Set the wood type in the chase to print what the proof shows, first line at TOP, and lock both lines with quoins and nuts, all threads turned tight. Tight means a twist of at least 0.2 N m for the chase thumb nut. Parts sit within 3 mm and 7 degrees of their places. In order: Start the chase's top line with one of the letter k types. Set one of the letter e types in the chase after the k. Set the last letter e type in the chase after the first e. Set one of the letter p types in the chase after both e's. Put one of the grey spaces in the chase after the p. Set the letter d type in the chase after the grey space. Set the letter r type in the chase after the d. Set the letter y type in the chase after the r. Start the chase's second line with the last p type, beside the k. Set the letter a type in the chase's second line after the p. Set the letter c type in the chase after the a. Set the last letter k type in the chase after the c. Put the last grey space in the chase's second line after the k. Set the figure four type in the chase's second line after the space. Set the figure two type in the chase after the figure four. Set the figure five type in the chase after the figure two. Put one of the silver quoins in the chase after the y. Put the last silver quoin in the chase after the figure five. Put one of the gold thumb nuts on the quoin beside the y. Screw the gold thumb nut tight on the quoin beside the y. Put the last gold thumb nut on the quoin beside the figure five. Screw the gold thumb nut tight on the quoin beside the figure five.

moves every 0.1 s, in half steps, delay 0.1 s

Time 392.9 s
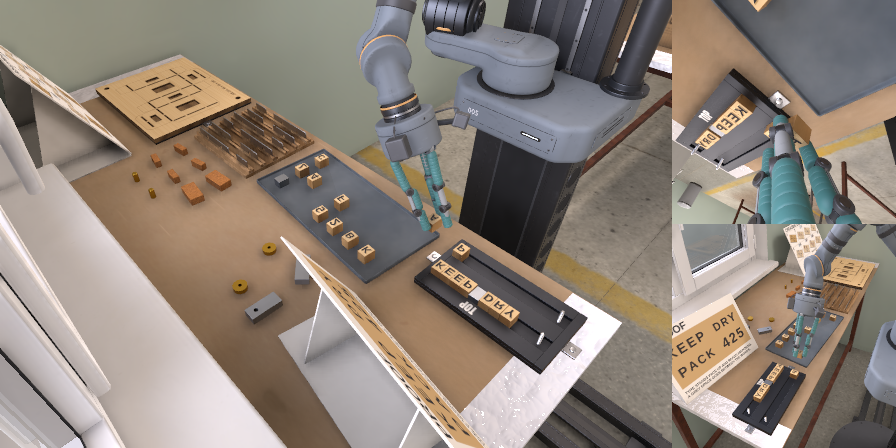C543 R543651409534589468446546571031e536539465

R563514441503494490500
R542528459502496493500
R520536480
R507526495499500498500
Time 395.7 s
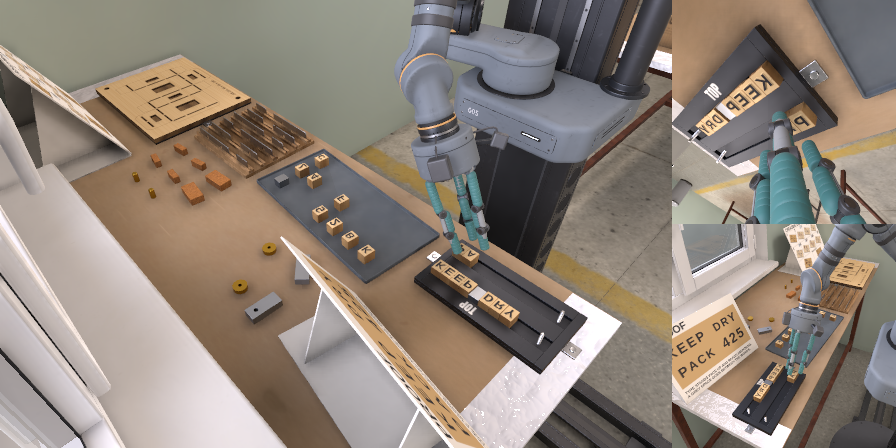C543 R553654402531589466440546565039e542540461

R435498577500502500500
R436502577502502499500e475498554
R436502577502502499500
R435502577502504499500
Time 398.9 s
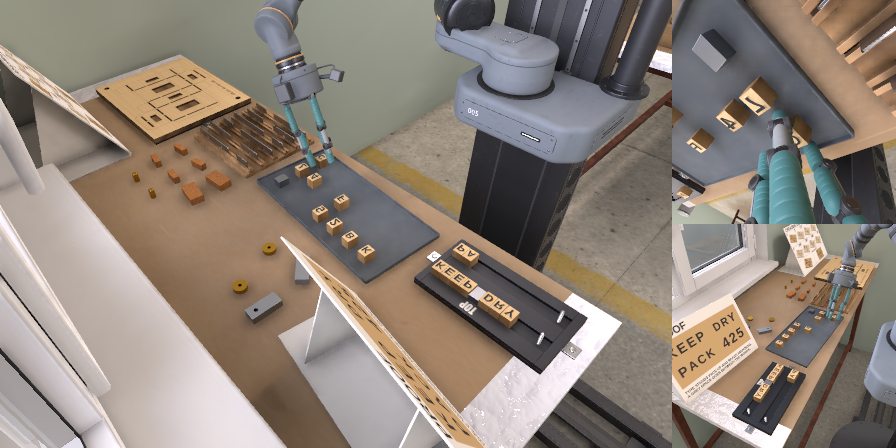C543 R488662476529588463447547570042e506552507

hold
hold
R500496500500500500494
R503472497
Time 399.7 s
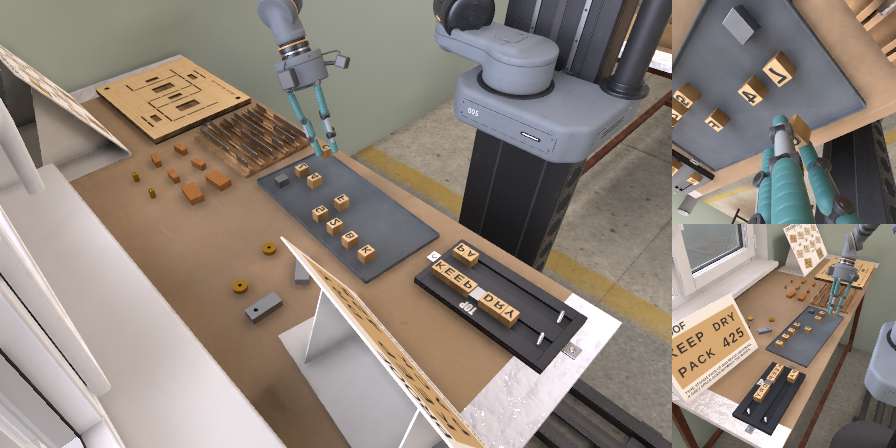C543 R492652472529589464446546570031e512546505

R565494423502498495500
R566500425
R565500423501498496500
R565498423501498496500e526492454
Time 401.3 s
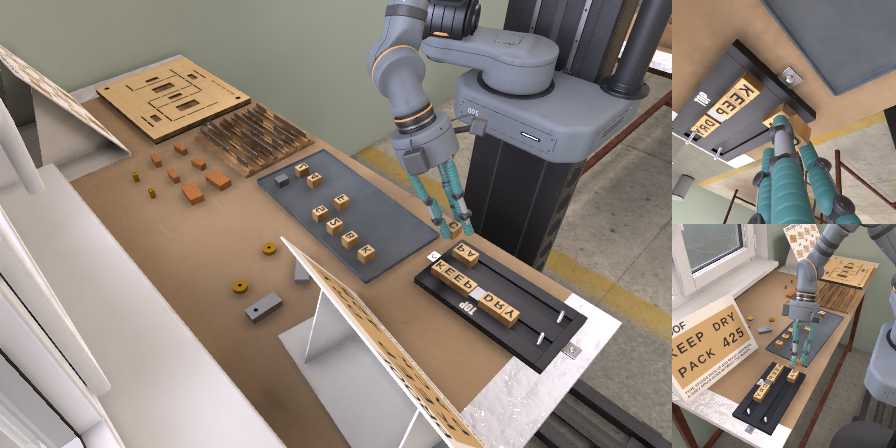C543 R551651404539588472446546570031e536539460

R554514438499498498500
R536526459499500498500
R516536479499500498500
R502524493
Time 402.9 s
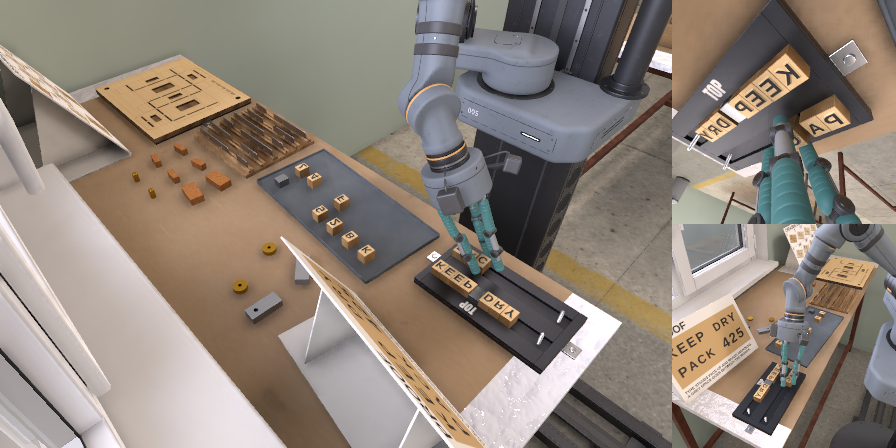C543 R560660392537589473443545569031e540546445

R498504507488500513500
R496506506
R497506503
R497504503500500500510
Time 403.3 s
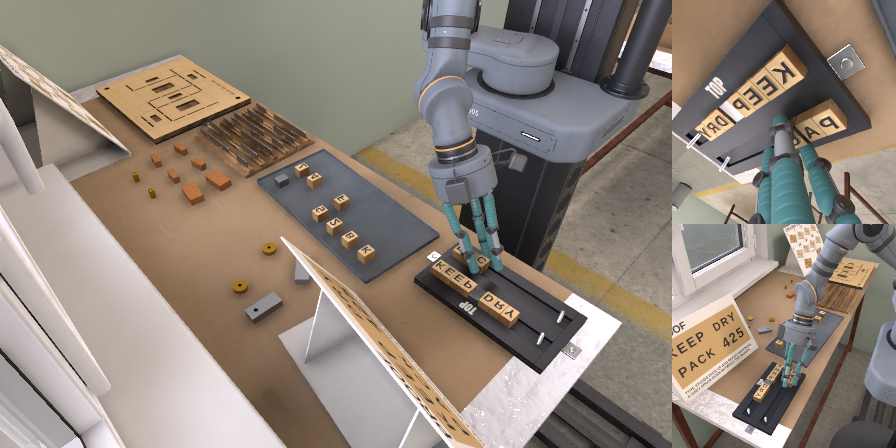C543 R560661394531589466440546566031e545546451

R499502503500500500508
hold
R500500500
R498496501
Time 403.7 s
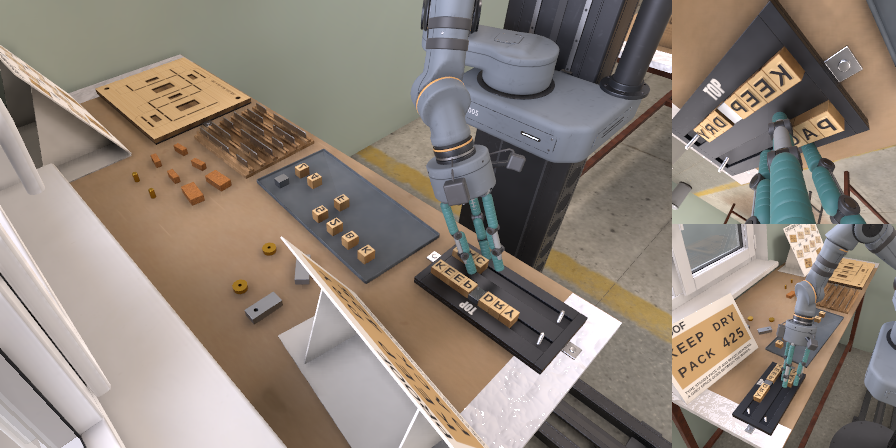C543 R560661394531589466440546566039e545546451

R491476503
R476456505500502500500
R444462510500504500500
R416480516500504500503
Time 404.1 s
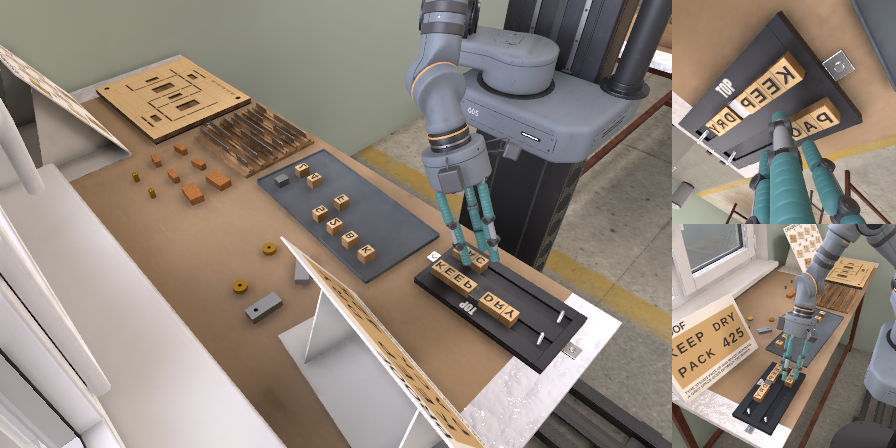C543 R556655395530589466441546566039e543542454

R401492519499504498500
R397500521500504500500
R399502520500506500500e447514517
R402500517e448520515
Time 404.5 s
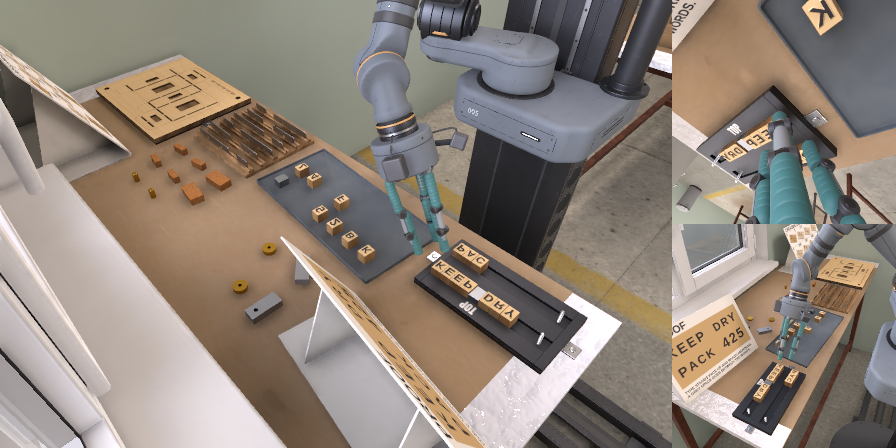C543 R534653399530589464443546568039e532541458

R406502517500504500500
R414506516500506500500
R436514511
R458518507500502500500
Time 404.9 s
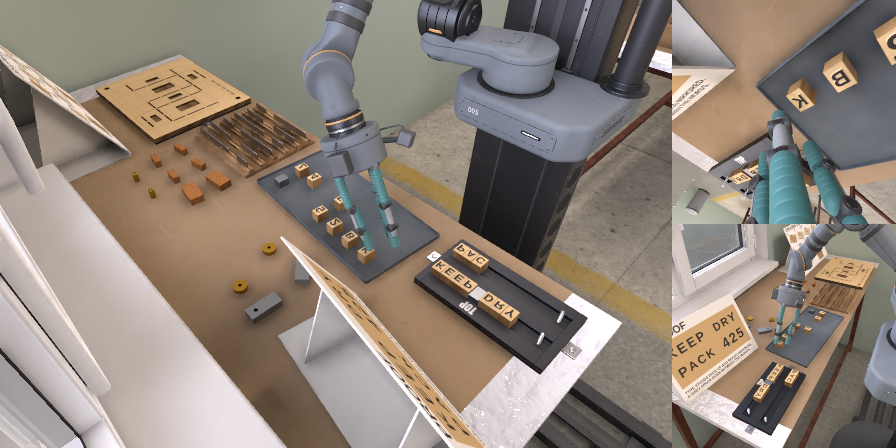C543 R513654403530588463446547570042e519547461

R480512503
R494504500
hold
hold
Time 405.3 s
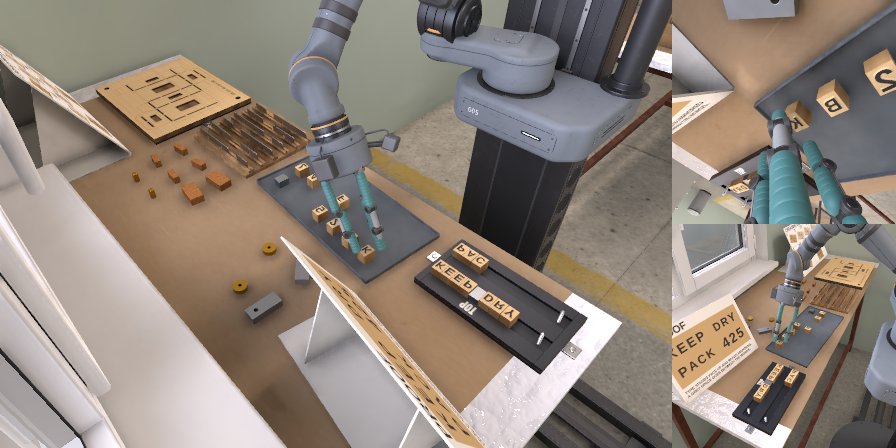C543 R510656403530588463447547570042e517548461

R499518496501502502500
R496532495
R497528497
R499518498
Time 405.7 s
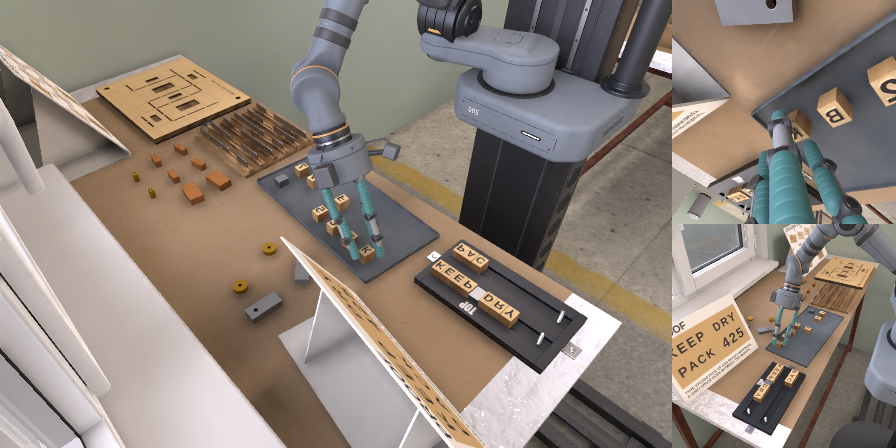C543 R510660402529588463447547571042e516550459

R500508500
hold
hold
R500500500500500500488
hold
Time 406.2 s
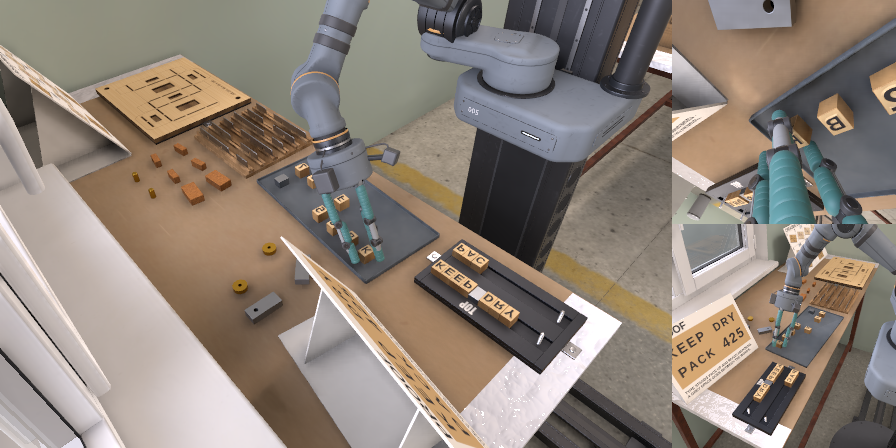C543 R510662402528588463447547571042e516552458

hold
hold
hold
hold
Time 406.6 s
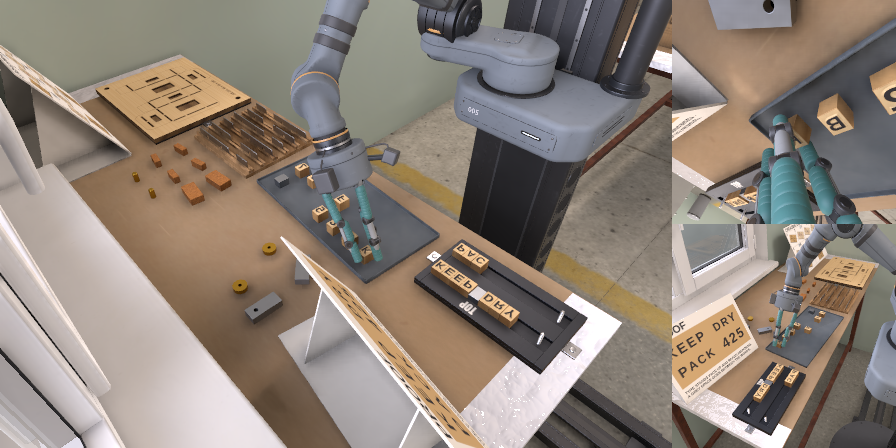C543 R510662402528588463447547571031e516552458

R503484501500500500495
R504456501
R525444493502498499500
R560454484505496496500
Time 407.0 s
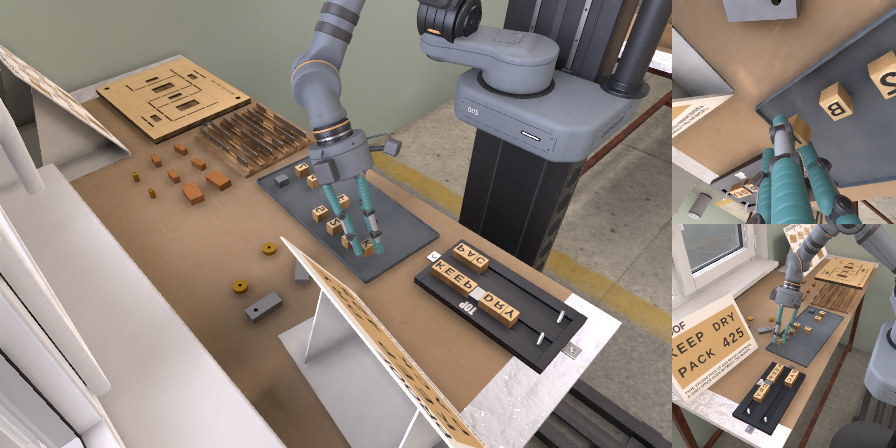C543 R512654402529588463447547571031e519546460

R587472477506496493505
R597488473504496494500
R599498472504496494500
R599500474504496494500
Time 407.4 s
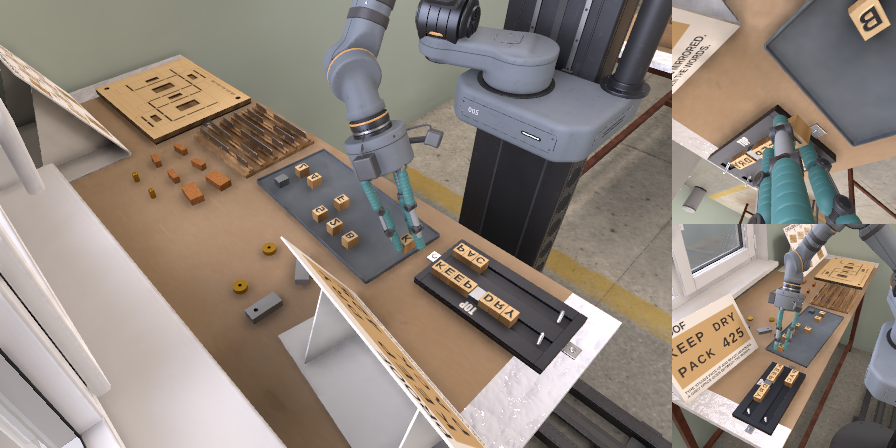C543 R530651397532589467446546571031e526542457

R599500474504496494500
R599500474504494494500
R593504474504496494500
R587508477504496494500e537508474
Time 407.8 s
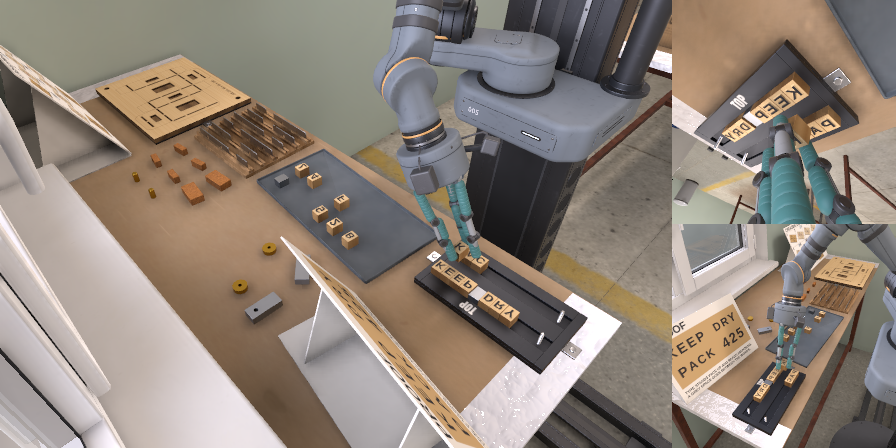C543 R552651391537589471446545571031e536541451

R568520482
R539534490501498497500
R515532494
R504516499499500498500
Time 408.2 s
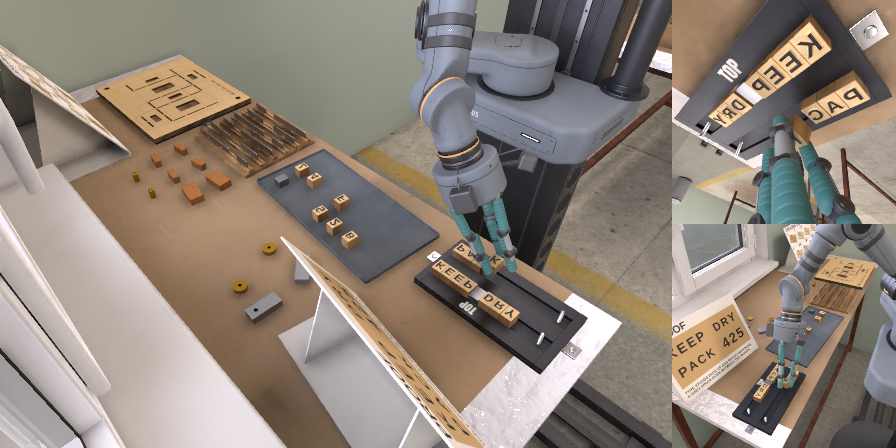C543 R564656388539588475445545571031e542544444

hold
hold
hold
R496506501500498500500
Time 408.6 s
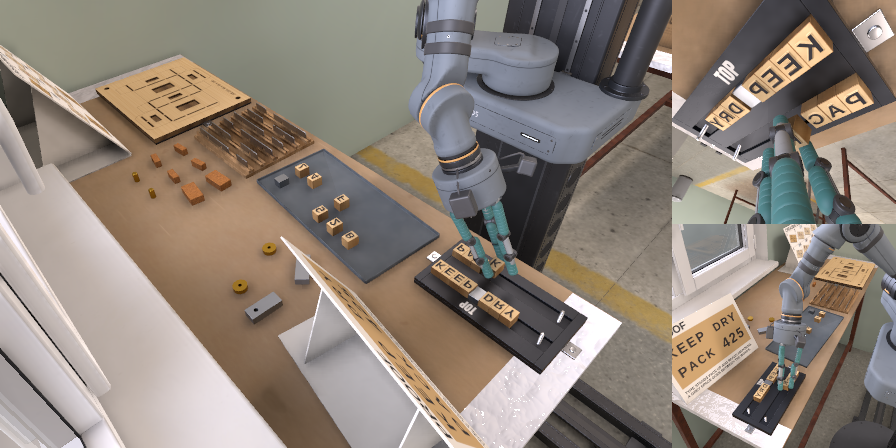C543 R565657388540588474446545571031e542545443

R496510501501496502500
R496510501
R498508501
R498504501498500501500
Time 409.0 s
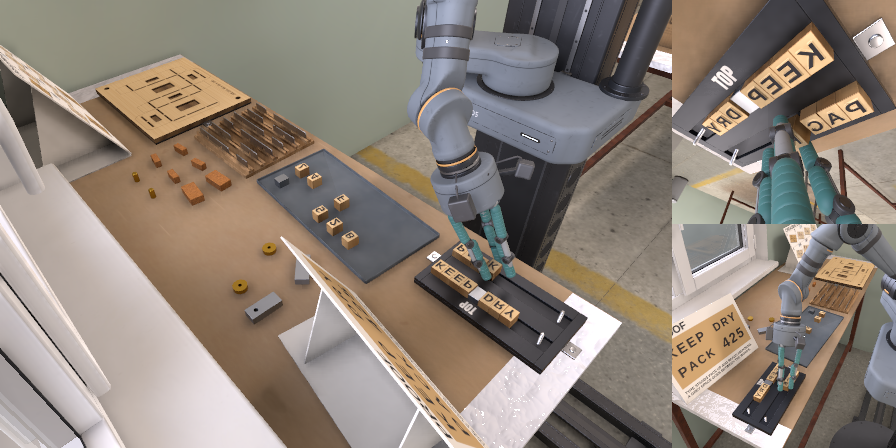C543 R564659388539588475444545570031e542546442

R498502501495500504500
R501504502490500512500
R501504504483498519500
R499506504488498513500
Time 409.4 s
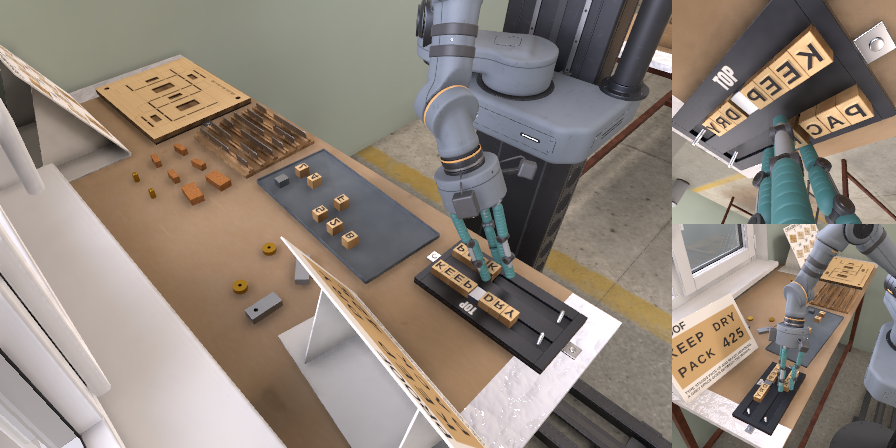C543 R564660389532589468440545566031e546546447

R496506506
R495506504
R497504503500500500510
R498502501498500501508
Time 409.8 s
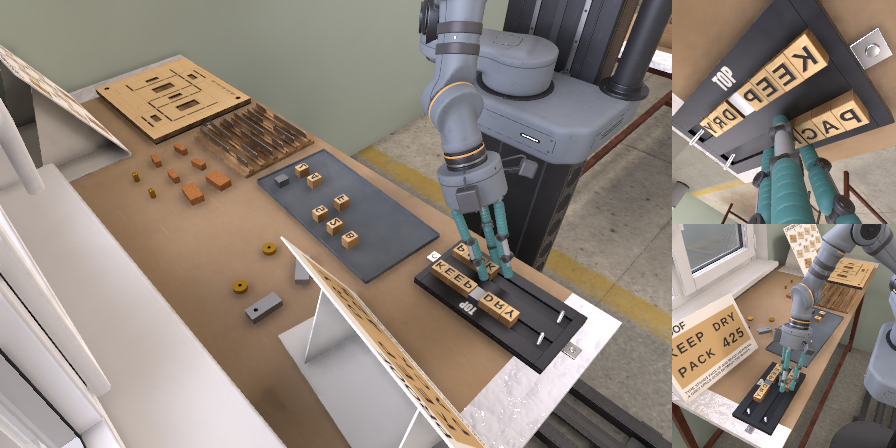C543 R564661390531589467439545565031e547547448

hold
hold
R499498503
R492476507503502501500
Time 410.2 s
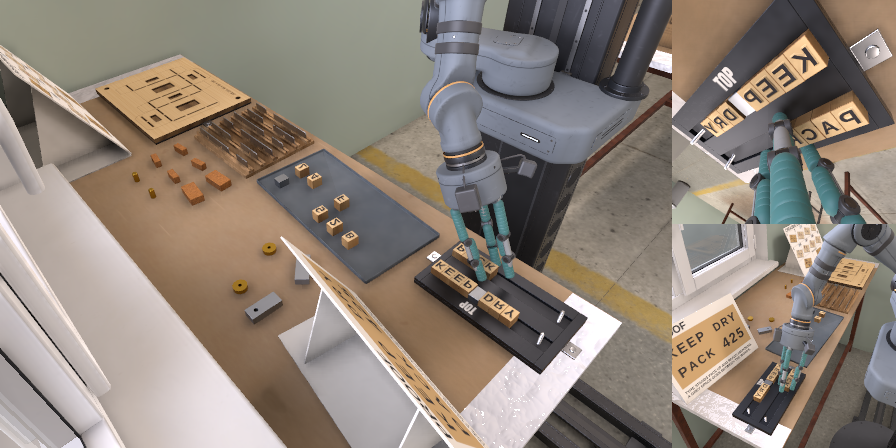C543 R563661390531589466439546565038e547547449

R480454516
R457460533
R431480551500502500503
R418492562
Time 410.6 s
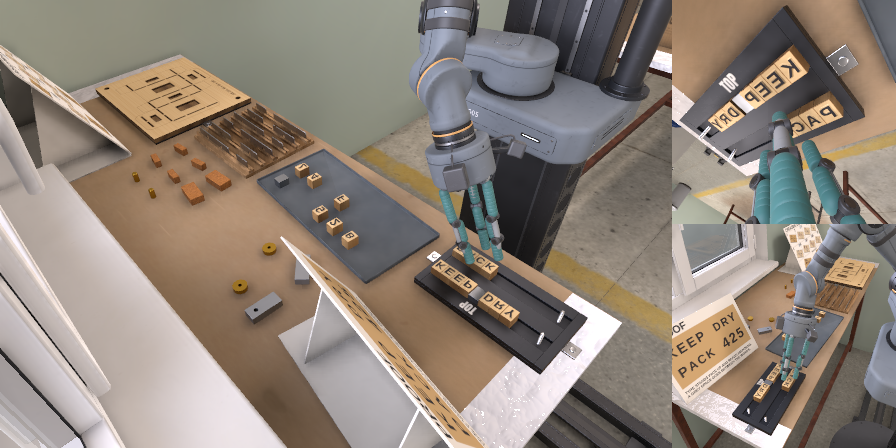C543 R556654395530589466439545566039e544541454

R416498563499502498500
R418500560
R418500560502502499500
R418502560
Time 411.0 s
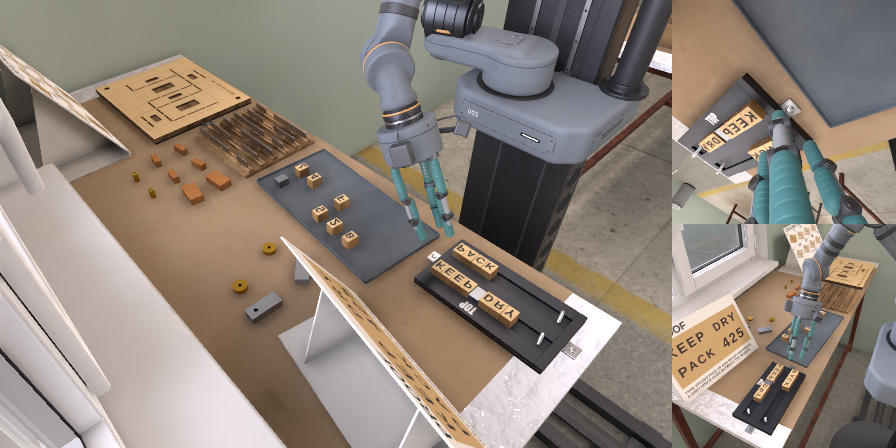C543 R535653410530589465441546567042e533540467

R416502561500504500500
R416502563
R418500562
R418500560503502501500
